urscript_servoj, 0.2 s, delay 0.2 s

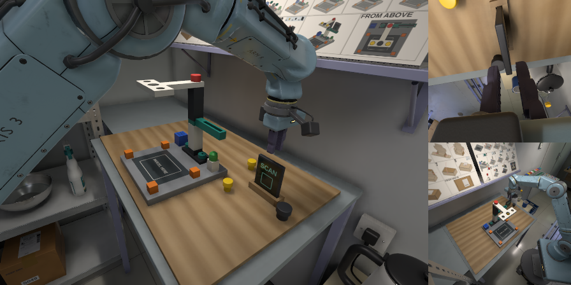R joints 50 40 16 70 -35 84 -108, 516 -398 161, 0 0 -100, 76 -64 0, 19. Torso joints 466. Camera 43 -358 392, 87 19 -44, 24 -97 5
servoj([0.8728, 0.7021, 0.2872, 1.2280, -0.6180, 1.4669, -1.8808])
rq_move(189)
set_torso([0.466])

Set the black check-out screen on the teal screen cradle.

servoj([0.8906, 0.7337, 0.3188, 1.2781, -0.6202, 1.3751, -1.8166])
